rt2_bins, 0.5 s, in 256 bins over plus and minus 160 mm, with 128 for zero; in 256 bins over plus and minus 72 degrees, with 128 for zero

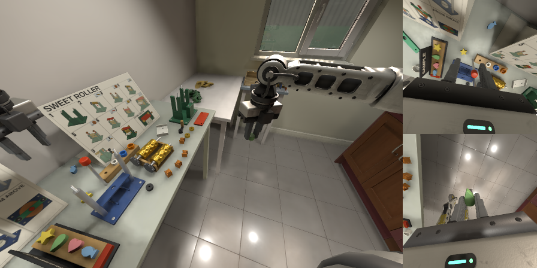R 420 -275 202, 0 0 -100, -3 -100 0, 22. L 478 354 239, 3 7 -100, 93 -38 0, 43. Base. Camera 122 -21 504, 74 -19 -65, -25 -97 0

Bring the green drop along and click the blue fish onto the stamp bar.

0 128 128 128 128 128 128 213 174 167 92 139 123 97 155 128 128 128
